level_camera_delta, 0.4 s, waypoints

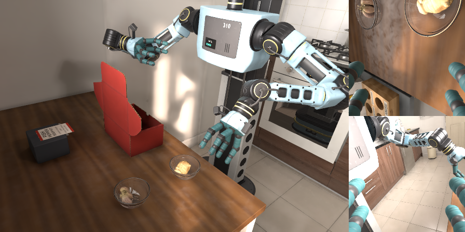R -48 264 1000, 91 12 -40, -42 21 -88, 94, tips 19 -55 131, 19 56 132, -19 56 132, -19 -56 132. L 151 449 610, -50 77 -41, 60 64 48, 94, tips 19 55 131, 19 -56 131, -19 -56 131, -19 56 131. Base. Camera 588, 3 48 88, 100 -6 0

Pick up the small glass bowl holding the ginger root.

R454524507510521515468t500518500i500483500m500483500r500517500 L493507520500500500469t500483500i500517500m500517500r500483500 B500500500
